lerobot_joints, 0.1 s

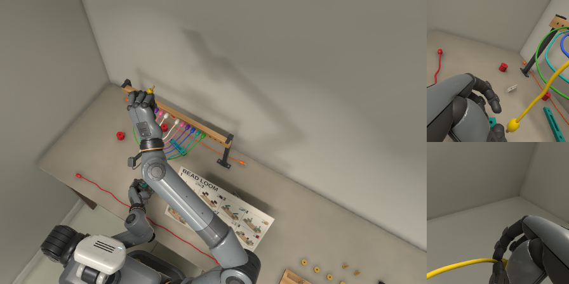R joints 141 62 -79 96 -135 36 -124, 508 101 707, 94 31 -18, 0 49 87, 0, tips 17 37 108, 24 52 109, 6 45 63, -14 43 57. L joints -9 11 -52 134 -59 -99 137, 427 127 110, 83 -18 -53, -11 -98 16, 6, tips 17 -30 108, 25 -62 109, 6 -44 75, -13 -41 67. Torso joints 550. Base. Camera 93 -249 1465, 43 14 -89, 43 -90 7
{"right_j1.pos": 141.4, "right_j2.pos": 62.5, "right_j3.pos": -79.4, "right_j4.pos": 95.8, "right_j5.pos": -134.6, "right_j6.pos": 36.1, "right_j7.pos": -124.3, "right_grip.pos": 0, "right_thumb_x.pos": 17.5, "right_thumb_y.pos": 36.7, "right_thumb_z.pos": 108.4, "right_index_x.pos": 24.4, "right_index_y.pos": 52.1, "right_index_z.pos": 109.0, "right_middle_x.pos": 5.6, "right_middle_y.pos": 44.8, "right_middle_z.pos": 63.5, "right_ring_x.pos": -13.5, "right_ring_y.pos": 42.6, "right_ring_z.pos": 56.6, "left_j1.pos": -8.7, "left_j2.pos": 11.3, "left_j3.pos": -52.1, "left_j4.pos": 134.1, "left_j5.pos": -58.6, "left_j6.pos": -99.3, "left_j7.pos": 137.2, "left_grip.pos": 7, "left_thumb_x.pos": 17.3, "left_thumb_y.pos": -30.1, "left_thumb_z.pos": 107.6, "left_index_x.pos": 25.4, "left_index_y.pos": -62.3, "left_index_z.pos": 108.9, "left_middle_x.pos": 5.6, "left_middle_y.pos": -43.6, "left_middle_z.pos": 75.0, "left_ring_x.pos": -13.1, "left_ring_y.pos": -40.6, "left_ring_z.pos": 66.8, "t1.pos": 550.0, "forward.pos": 0.0, "left.pos": 0.0, "turn_left.pos": 0.0}

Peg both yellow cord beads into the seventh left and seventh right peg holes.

{"right_j1.pos": 141.4, "right_j2.pos": 62.5, "right_j3.pos": -79.4, "right_j4.pos": 95.8, "right_j5.pos": -134.6, "right_j6.pos": 36.0, "right_j7.pos": -124.3, "right_grip.pos": 0, "right_thumb_x.pos": 18.5, "right_thumb_y.pos": 45.3, "right_thumb_z.pos": 103.9, "right_index_x.pos": 23.9, "right_index_y.pos": 44.6, "right_index_z.pos": 104.5, "right_middle_x.pos": 5.6, "right_middle_y.pos": 44.8, "right_middle_z.pos": 63.4, "right_ring_x.pos": -13.4, "right_ring_y.pos": 42.2, "right_ring_z.pos": 56.5, "left_j1.pos": -7.7, "left_j2.pos": 10.6, "left_j3.pos": -51.0, "left_j4.pos": 133.1, "left_j5.pos": -57.7, "left_j6.pos": -99.0, "left_j7.pos": 136.8, "left_grip.pos": 6, "left_thumb_x.pos": 17.2, "left_thumb_y.pos": -30.4, "left_thumb_z.pos": 107.6, "left_index_x.pos": 25.4, "left_index_y.pos": -62.2, "left_index_z.pos": 108.9, "left_middle_x.pos": 5.6, "left_middle_y.pos": -44.0, "left_middle_z.pos": 74.4, "left_ring_x.pos": -13.4, "left_ring_y.pos": -40.6, "left_ring_z.pos": 66.9, "t1.pos": 550.0, "forward.pos": 0.0, "left.pos": 0.0, "turn_left.pos": 0.0}
